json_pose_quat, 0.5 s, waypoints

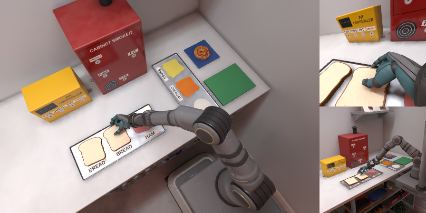R 544 307 24, -11 80 -58, 98 0 -19, 26, tips 13 13 105, 13 66 105, 5 36 63. Base. Camera 229 239 871, 32 -20 -93, -53 -85 -1
{"arm": {"position": [0.544, 0.307, 0.024], "rotation": [0.376, -0.659, -0.598, -0.258], "gripper": 0.026, "thumb": [0.013, 0.013, 0.105], "index": [0.013, 0.066, 0.105], "middle": [0.005, 0.036, 0.063]}, "base": [0.000, 0.000, 0.000]}

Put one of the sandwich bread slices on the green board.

{"arm": {"position": [0.544, 0.307, 0.016], "thumb": [0.013, 0.012, 0.105], "index": [0.012, 0.066, 0.106], "middle": [0.006, 0.036, 0.063]}}
